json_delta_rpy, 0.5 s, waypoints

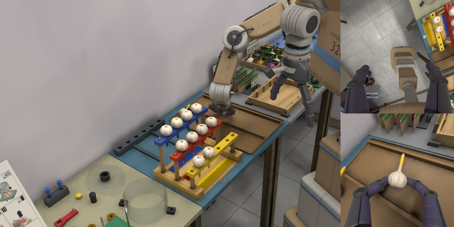R 257 -520 27, -32 -60 -73, -77 62 -17, 35, tips 0 -27 146, 0 25 146. L 399 92 430, 0 0 -100, 0 -100 0, 126, tips 0 75 146, 0 -74 147. Base. Camera 989 771 994, -29 -79 -54, -91 40 -8

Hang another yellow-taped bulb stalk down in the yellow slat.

{"right": {"position": {"x": 9.2, "y": 48.4, "z": 123.3}, "rotation": {"roll": 13.7, "pitch": -16.5, "yaw": -1.3}, "grip": 0.16, "thumb": {"thumb_x": 0.0, "thumb_y": 11.3, "thumb_z": -2.9}, "index": {"index_x": 0.0, "index_y": -16.2, "index_z": -4.4}}, "left": {"position": {"x": -0.5, "y": -0.5, "z": 0.3}}, "base": {"forward": -0.1, "left": 0.0, "turn_left": 0.0}}
